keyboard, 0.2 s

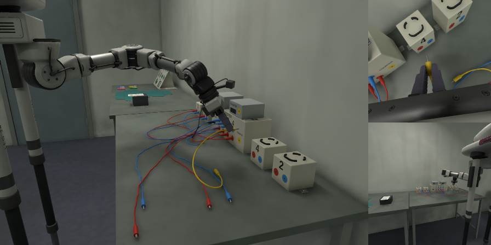R 156 273 839, 54 84 -8, -15 1 -99, 10. Base. Camera 1239, 0 29 96, 100 1 0

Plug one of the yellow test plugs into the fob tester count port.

> a5 f19 w49 q7 j2 x10
